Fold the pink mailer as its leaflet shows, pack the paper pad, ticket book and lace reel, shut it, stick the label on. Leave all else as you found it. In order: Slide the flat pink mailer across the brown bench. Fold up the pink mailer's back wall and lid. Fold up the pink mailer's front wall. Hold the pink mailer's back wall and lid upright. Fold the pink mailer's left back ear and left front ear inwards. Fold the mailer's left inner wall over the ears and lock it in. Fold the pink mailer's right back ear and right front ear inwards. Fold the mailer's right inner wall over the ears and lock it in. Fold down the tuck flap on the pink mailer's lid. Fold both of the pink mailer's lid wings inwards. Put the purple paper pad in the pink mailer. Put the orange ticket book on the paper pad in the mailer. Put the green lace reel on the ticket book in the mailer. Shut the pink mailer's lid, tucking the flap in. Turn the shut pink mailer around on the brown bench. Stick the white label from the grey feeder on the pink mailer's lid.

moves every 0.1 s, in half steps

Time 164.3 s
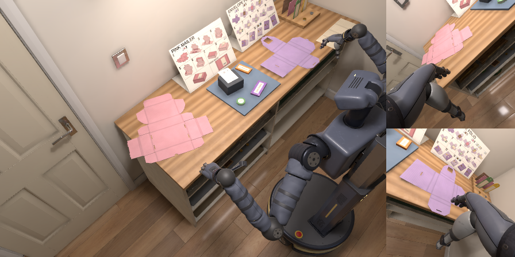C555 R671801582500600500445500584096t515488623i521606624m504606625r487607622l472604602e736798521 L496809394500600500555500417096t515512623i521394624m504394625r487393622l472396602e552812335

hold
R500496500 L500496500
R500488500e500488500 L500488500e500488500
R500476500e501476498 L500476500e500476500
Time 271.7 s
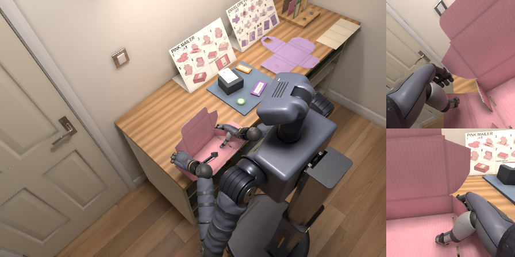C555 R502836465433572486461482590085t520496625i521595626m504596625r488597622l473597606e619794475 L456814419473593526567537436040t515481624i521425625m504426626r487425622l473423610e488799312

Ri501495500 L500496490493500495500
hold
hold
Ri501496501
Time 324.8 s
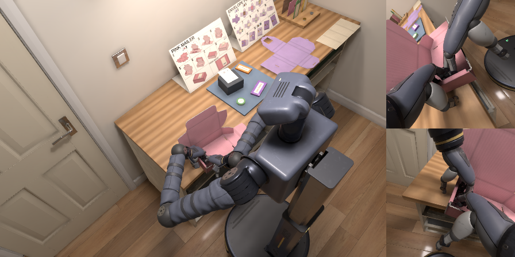C555 R489836415472594478443502582096t515487623i520607624m504607625r489608621l472603603e562790471 L474837429492599493427489432043t515477624i521420626m504418625r487429621l473427609e449777341

Ri513492502r490497501
Rm499499500r491495502 Li500496500m500500501
Ri508498500m499498500r492494502 Li500497500
Ri508500499r493492503 Li500499500
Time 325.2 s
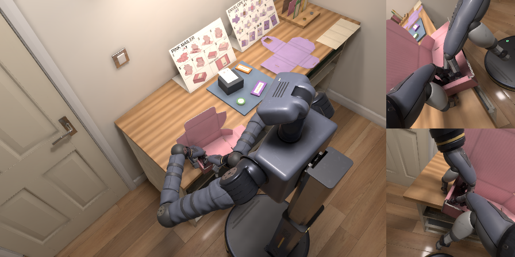C555 R489836415472593478442502582096t515487623i526598627m504607625r486612620l472603603e562789471 L474837429493599493427490432044t515477624i521416626m504418626r487429621l473427609e449778341

Ri507503498r493491503
Ri506506498r494489503 Li500501500m501499500
Ri504508497r494488504 Li500502500
Ri504509497m498498501r495487504
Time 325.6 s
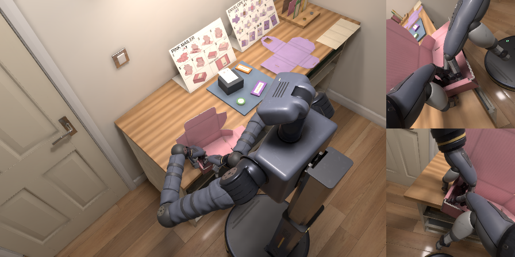C555 R489836415472593477442502581096t515487623i527598627m505607625r486613620l472603603e562789472 L474837429493599493427490432044t515477624i521417625m504419626r487429621l473427609e449778341

R500522497i503510496r495485504 Li500503500
Ri502512496r495484504 Li500504500m500499500
Ri501511496r496483504
Ri501510496r497483504 Li500505500
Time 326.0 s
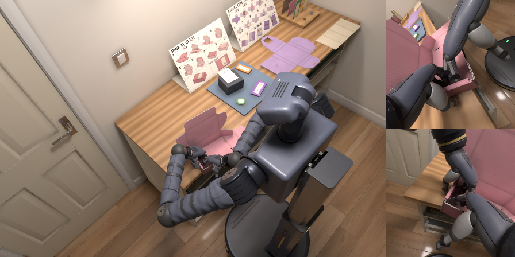C555 R489836415472594478441502581096t515487623i527607624m504606625r485611620l472603603e562789472 L474837430493599493427490432043t515477624i521418625m504419625r487429621l473427609e449778341

Ri500505498r497482504 Li500505500
Ri499503499r498482504l500501499 Li500506500
Ri498501499m499500500r498481504
Ri497500500r499481504 Li500505500m499500500
